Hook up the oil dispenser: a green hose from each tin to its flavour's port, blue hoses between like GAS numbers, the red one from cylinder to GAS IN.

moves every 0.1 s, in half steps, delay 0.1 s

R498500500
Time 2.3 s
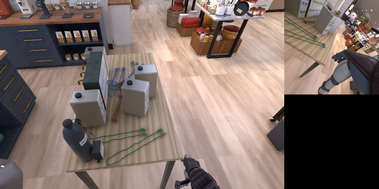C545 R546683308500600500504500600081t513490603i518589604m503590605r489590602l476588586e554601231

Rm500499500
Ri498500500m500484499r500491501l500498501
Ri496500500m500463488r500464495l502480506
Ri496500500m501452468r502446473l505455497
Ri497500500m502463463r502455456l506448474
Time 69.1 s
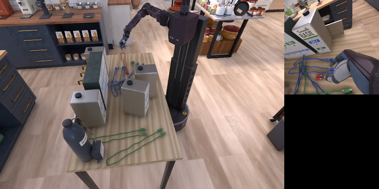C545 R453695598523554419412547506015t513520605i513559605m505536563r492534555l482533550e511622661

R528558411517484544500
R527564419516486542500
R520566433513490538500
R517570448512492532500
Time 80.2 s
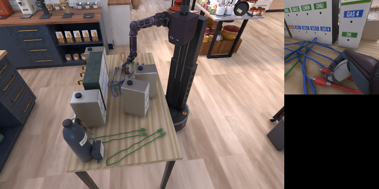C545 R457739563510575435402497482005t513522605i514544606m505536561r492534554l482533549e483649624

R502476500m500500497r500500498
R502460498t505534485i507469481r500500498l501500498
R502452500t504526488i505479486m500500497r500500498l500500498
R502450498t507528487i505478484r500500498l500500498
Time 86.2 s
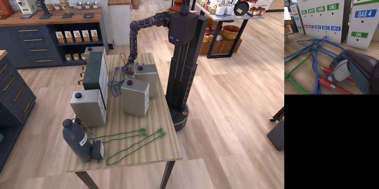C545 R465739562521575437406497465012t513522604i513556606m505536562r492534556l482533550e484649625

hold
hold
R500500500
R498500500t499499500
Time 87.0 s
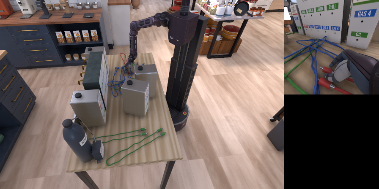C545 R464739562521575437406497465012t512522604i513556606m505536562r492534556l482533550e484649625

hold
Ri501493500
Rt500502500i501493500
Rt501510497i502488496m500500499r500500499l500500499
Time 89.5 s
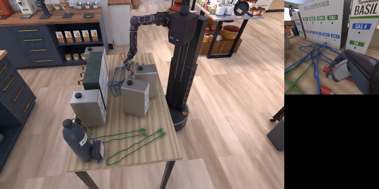C545 R464728562521575437406497465005t513526604i513549605m505538553r492535547l482535543e485640632

R502554498
R502550498t502512496i502489496r500501500
R502532500t501504499i501496499
R504512499t500499500i500501500r500499500
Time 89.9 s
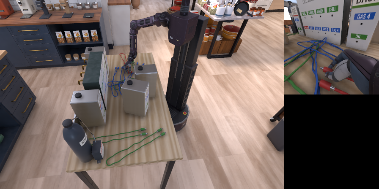C545 R464738562521575437406497465005t513526604i513549605m505538553r492536547l482535543e484647627

Rt500497500i500503500r500499500
Rt500495500i499505500
Rt500493500i499509500m500499504r500499503l500499501
Rt500496500i499507500l500498505
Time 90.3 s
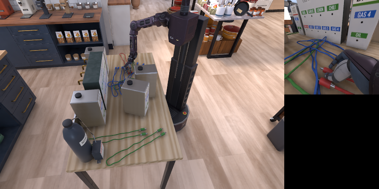C545 R465739562521575437406497465011t513522604i513553605m505538553r492535547l482535543e484649626

Rt500499500m500499507r500499506l500499504
Rm500500504
Rm500501503l501500503
Rm500500502r500500502l501500503
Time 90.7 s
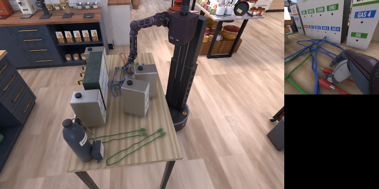C545 R464739562521575437406497465015t513520604i512559605m505537559r492534553l482533548e484648626

Rm500500502r500500502l501499502
Rm500500502l500500501
Rm500500502l500500501
R502496498r500500501
R500484498e496486503
R499470504
R497462529
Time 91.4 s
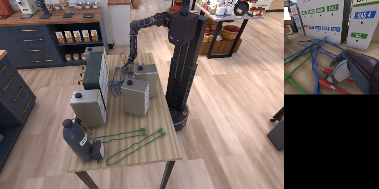C545 R464737562521575437406497465015t513520604i512559605m505536562r492533555l482533550e484647626

R496462552
R498474543
hold
hold
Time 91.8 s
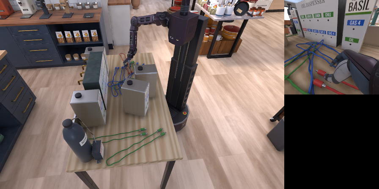C545 R463731570521575438406497465015t513520604i512559605m505536562r492533556l482533550e486641633

hold
hold
R502500500
R504500501500502500500
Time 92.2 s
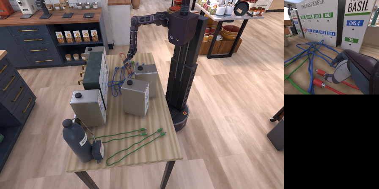C545 R463731569521575437406497465015t513520604i512559605m505536562r492533556l482533550e486641634

R506502501
R506502501502504500500
R506502499
R506502501500504500500
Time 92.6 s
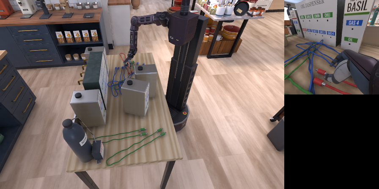C545 R464731570520575437406497466015t513520604i512559605m505536562r492533556l482533550e486641634

hold
R506502501500502500500
hold
hold
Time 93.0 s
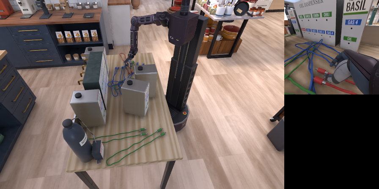C545 R465732570519575437405497468015t513520604i512559605m505536562r492533556l482533550e486641634

hold
R501506484t500504499i501495499
R502512469t501513497i502487497m500500498r500501498l500500499
R502520459t500506499i501494499m499500500r500500499
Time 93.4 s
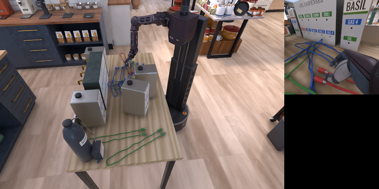C545 R465732570519575437405497468014t513520604i513558605m505536562r492533556l482533550e486642633

R503524461502502502500t501514496i502487496m500500498r500500498l500500498
R503524473t499494502i499507502m500500501r500500501l500500501
R502520487
R502518498500500500500
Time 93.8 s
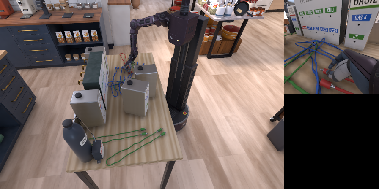C545 R465737562518576437405497469000t514532602i514547603m505536561r492534554l482533549e484647628

R502518500
R500514500
R502510498
R502508498t498498500
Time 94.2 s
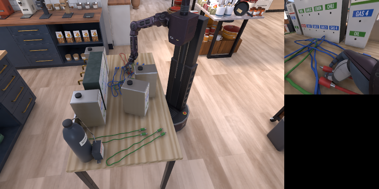C545 R465740562518576437405497469011t514523605i513556606m505536562r492534555l482533550e484649626

hold
Rt496498500
hold
R504506497t495498500i499501500
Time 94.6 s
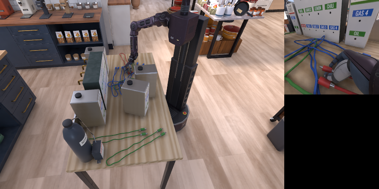C545 R465740562518576437405497469011t515523604i513556605m505536562r492534555l482533550e484650625

hold
Rt497504500i500495500
hold
hold
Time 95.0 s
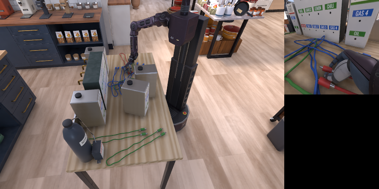C545 R465740562518576437405497469011t515523605i513556606m505536562r492534555l482533550e484650625

Rt497505500i500493500
Rt497505500i500493500
Rt497506500i500492500
Rt498503499i501494498
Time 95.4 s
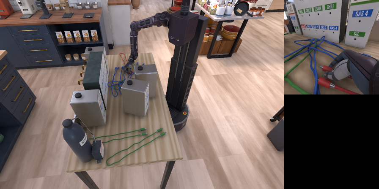C545 R465740562518575437405496469006t515526605i513552607m505536562r492534555l482533550e484650625

Rt499514495i503484494m500500499r500500499l500500499
Rt501528489i506470486m500500497r500500497l501500498
Rt502535484i507464481
R504502497t501534484i506465481m500500497l501500498
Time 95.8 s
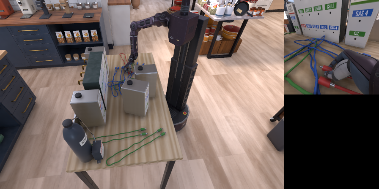C545 R465740562518575437405497469003t516527605i514549606m505536560r492534554l482533549e484650625

R504496497m500500497r500500498l500500498
R504482497r500500498
R502460498t502530486i507469483m500500497r500500498l500500498
R502446500t500522492i504476490r500500498
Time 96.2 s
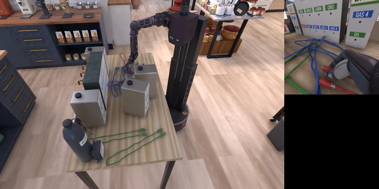C545 R465738562518576437405497469003t515527605i513549607m505536557r492534551l482533547e484649626

R504446499t500519493i504479491m500500497r500500498l501501498e501462524
R504460499t500523492i504476490r500500498e499470515
R502480498t502526489i505473487r500501498l500500498e500484508
Rt501518494i503481493m500501498l500500498
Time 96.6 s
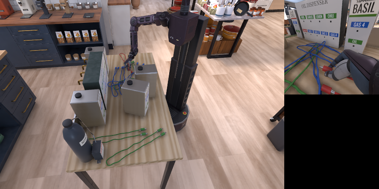C545 R465729562518576437405497469004t514527605i514549607m505537554r492534549l483534545e484641631

hold
Rr499501499l500501499
Ri501480492
hold
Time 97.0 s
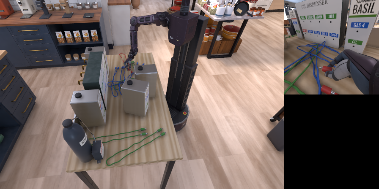C545 R465729562518576437405497469004t514527605i516549607m505538552r492535548l482534543e484641632

hold
Rt504518494r500501499l500501500
hold
Rt506518494 B501500500
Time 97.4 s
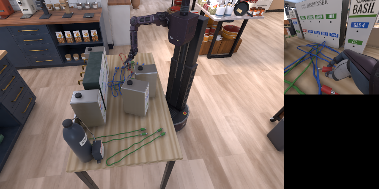C545 R465729562518576437405497469004t513527605i518549607m505538552r491536547l482535543e484641632

B507504500
R502498498 B517510500
B529517501
Rt505519493i499480491 B540523501
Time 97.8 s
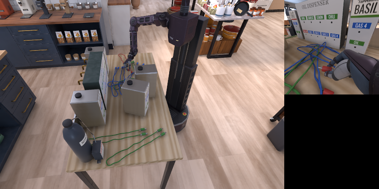C545 R464728558518575437405497469004t515527605i518549607m505538552r491536547l482535543e483641628

B548528501
B552530501
Ri503483494 B553530502
Rt499519494 B551529502
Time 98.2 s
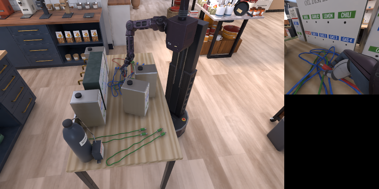C545 R456728533518576437405497468004t520527605i513548606m505538552r491536547l482535543e476641606

B544525501
Rt497517494i504481493 B536520501
B525514501
B512507500
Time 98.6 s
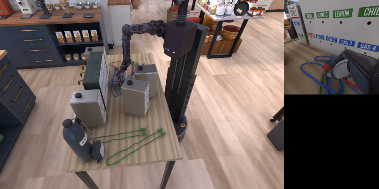C545 R450729513519576438405497468003t520528605i513550607m505538552r491536547l482535543e470641585

Rt497516494
hold
Rt496517494
hold
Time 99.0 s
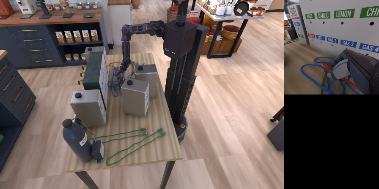C545 R450728513519576437405497468003t519527605i513549607m505538552r491536547l482535543e469641582

hold
hold
hold
hold
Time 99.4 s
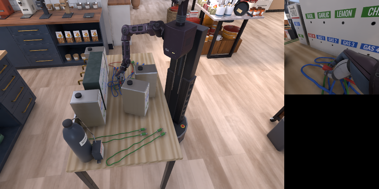C545 R450729512519576437405497468004t517527605i513549607m505538552r491536547l482535543e468641582

hold
hold
R501498494499502496500
R500498490496506491500
R499498484493510485500
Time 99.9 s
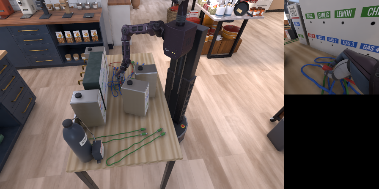C545 R450728512519575437405498469004t517527605i513549607m505538552r491536547l482535543e468641582

R498500480490514480500t498517495i504479492
R499500474487518474500
R500500467483522467500
R498500458478528461500
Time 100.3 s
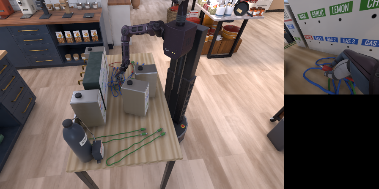C545 R449728508523568430403509477004t515526606i513549607m505538552r491536547l482535543e468642580

R495500452475530456500t501519493i504481492
R496500446471532453500
R495500442468532451500t502521493i504480492
R497500440468534449500t501524491i504477490
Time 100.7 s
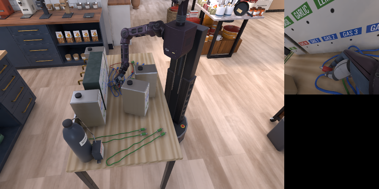C545 R448728498525547415407536493004t514526605i513548606m505538552r491536547l482535543e467647575

R498500437468534449500t501527489i505474488
R497500433468534449500t502529487i506471485e501534461
R499500433468534449500t503532485i506468483e500534459
R499500433470534449500t504534483i507466480
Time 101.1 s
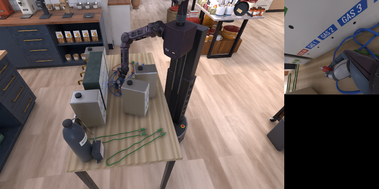C545 R447727486515519403425566501004t513527605i514548607m505538552r491536547l482535543e467654569

R500500435472532448500
R498498437470532449500
R501500441470534449500
R500500445471534453500
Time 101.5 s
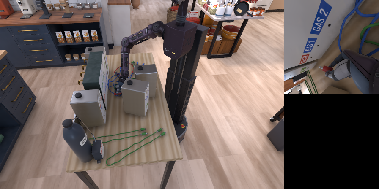C545 R445726472495495400453589498003t513527605i513548607m505538552r491536547l482535543e469661561

R498498449471530457500
R496498456474528462500t503531486i506468483
R493498463478524468500t503528488i506471486e512522469
R490498469481520475500t501521493i504478491
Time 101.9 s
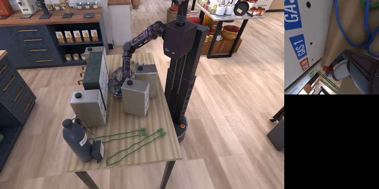C545 R444726462470481407482597486003t513527605i513548607m505538552r491536547l482535543e472668555

R489498476484516481500t501518494i503480493
R491500483490512488500
R490498490493508493500t501520493i503480492
R493498493
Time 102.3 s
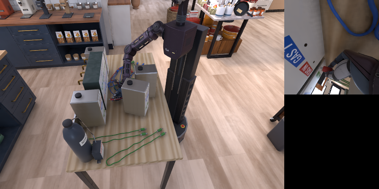C545 R441726457456476413494597477004t512526605i515548607m505538552r491536547l482535543e474672550

R493498497
hold
hold
R502500500
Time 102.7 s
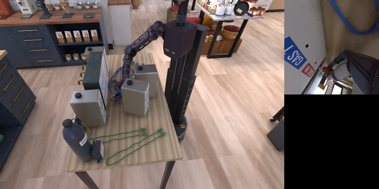C545 R439725456454475414494597475004t511526605i516548607m505538552r491536547l482535543e475672549

hold
hold
hold
hold
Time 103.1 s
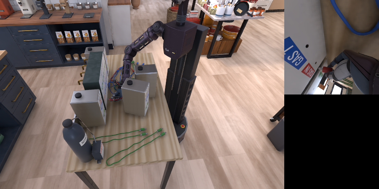C545 R439726457455475414494597475004t511526605i516548607m505538552r491536547l482535543e475672549

hold
hold
hold
hold
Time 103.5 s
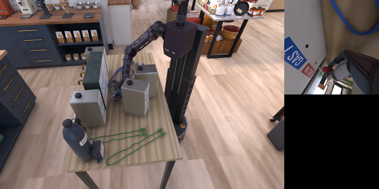C545 R439726457455475414494597475004t511526605i516548607m505538552r491536547l482535543e475672549

hold
hold
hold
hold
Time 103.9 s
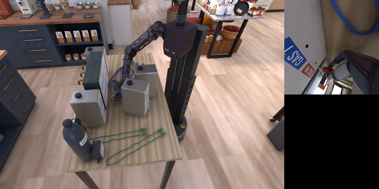C545 R439726457455475414494597475004t511526605i516548607m505538552r491536547l482535543e475672549

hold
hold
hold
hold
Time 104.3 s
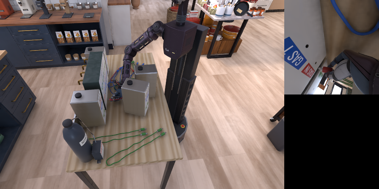C545 R439726457455475414494597475004t511526605i516548607m505538552r491536547l482535543e475672549

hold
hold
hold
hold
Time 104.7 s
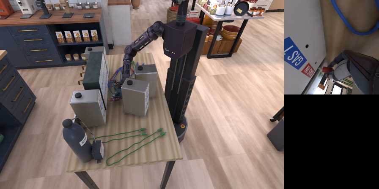C545 R439726457455475414494597475004t511526605i516548607m505538552r491536547l482535543e475672549

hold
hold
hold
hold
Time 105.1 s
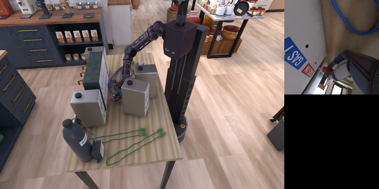C545 R439726457455475414494597475004t511526605i516548607m505538552r491536547l482536543e475672549

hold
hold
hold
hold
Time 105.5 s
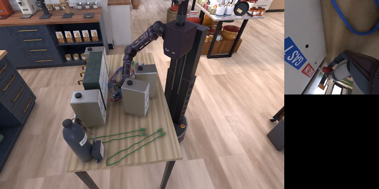C545 R439726457455475414494597475004t511526605i516548607m505538552r491536547l482536543e475672549

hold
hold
R500498498500500492500
R496498499501500484500
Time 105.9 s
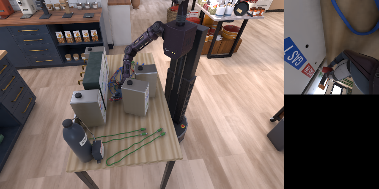C545 R439726457455475414494597475004t511526605i516548607m505538552r491536547l482536543e475672549

R492498500503500475500
R490500500505500471500
R489498498503498473500
R491498498502500479500
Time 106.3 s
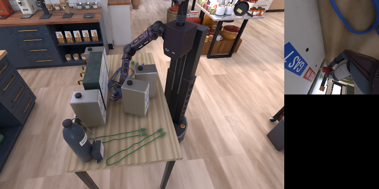C545 R437726457451484414510597477004t511526605i516548607m505538552r491536547l482535543e472669549

R496498499502500487500
hold
hold
hold
